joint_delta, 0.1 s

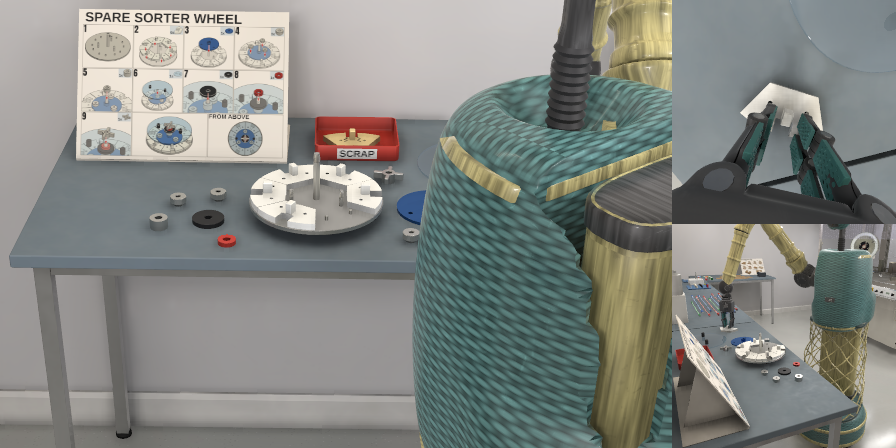R joints 149 21 -32 123 1 -20 125, 494 -550 39, -1 0 -100, 30 -95 0, 30. Torso joints 618. Base. Camera -723 932 958, 69 -54 -47, -61 -79 2

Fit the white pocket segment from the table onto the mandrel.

R494503503500502508499500 B500500500
